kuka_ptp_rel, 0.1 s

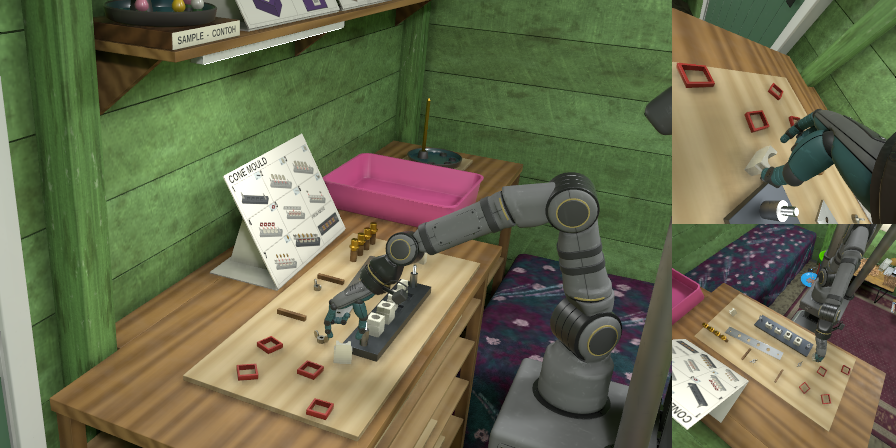R joints -43 10 -30 114 26 23 -30, 492 150 78, 0 0 -100, 91 41 0, 28, tips 13 11 105, 13 67 106, 5 37 62. Torso joints 425. Base. Camera 0 1325 854, 38 -84 -39, -90 -43 5

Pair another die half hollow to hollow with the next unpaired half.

PTP_REL {A1 0.48, A2 0.56, A3 0.59, A4 0.21, A5 1.11, A6 -0.66, A7 -0.96}
GRIP(21.0)
